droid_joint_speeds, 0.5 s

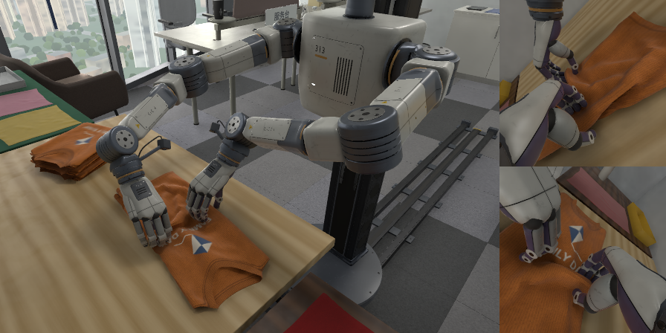R joints 78 15 -89 44 -60 63 110, 670 -45 817, 0 3 -100, 5 100 3, 25, tips 16 31 123, 21 70 125, 4 73 125, -13 70 122, -28 72 109. L joints 86 13 -107 101 42 -75 99, 536 -42 818, 4 0 -100, -100 5 -4, 43, tips 15 -18 124, 22 -76 125, 4 -75 125, -12 -76 122, -27 -78 109. Torso joints 631. Base. Camera 897 537 1387, -55 -63 -55, -75 66 0

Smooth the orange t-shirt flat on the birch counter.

[0.00, 0.00, 0.00, 0.00, 0.00, 0.00, 0.00, 0.54, -0.002, -0.026, 0.004, 0.000, 0.014, 0.003, 0.000, 0.006, 0.002, 0.000, 0.011, 0.000, 0.000, 0.011, 0.000, 0.00, 0.00, 0.00, 0.00, 0.00, 0.00, 0.00, 0.55, 0.000, 0.000, 0.000, 0.000, 0.000, 0.000, -0.002, 0.000, 0.002, 0.000, 0.000, 0.000, 0.000, 0.000, 0.000, 0.000, 0.000, 0.000, 0.000]
